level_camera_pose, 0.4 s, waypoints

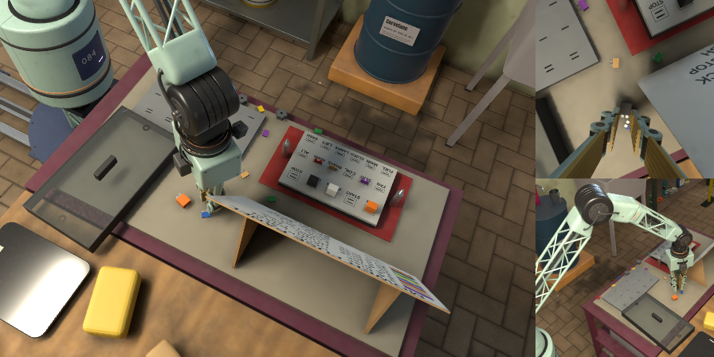R -55 892 447, 0 100 0, 51 0 -86, 21. Base. Camera 1800, 7 87 49, 100 -8 0
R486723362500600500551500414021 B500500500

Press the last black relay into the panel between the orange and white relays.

R481723365500600500551500414017
